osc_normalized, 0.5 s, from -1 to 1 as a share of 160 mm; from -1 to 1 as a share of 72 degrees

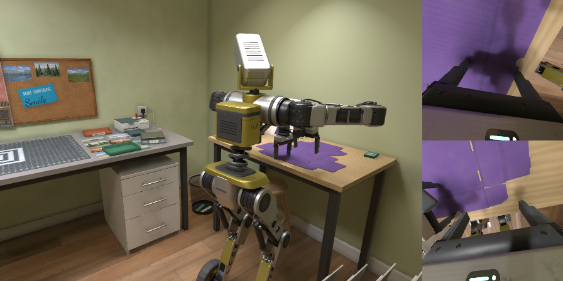R 320 -128 108, 17 -3 -98, -13 -99 1, 110. L 377 31 13, 2 0 -100, -99 13 -2, 102. Base. Camera -928 -712 531, 67 68 -29, 71 -70 1

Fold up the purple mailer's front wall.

[0.000, 0.000, 0.000, 0.000, 0.000, 0.000, -1.00, 0.007, -0.001, 0.034, 0.013, 0.123, 0.001, -0.76, 0.000, 0.000, 0.000]
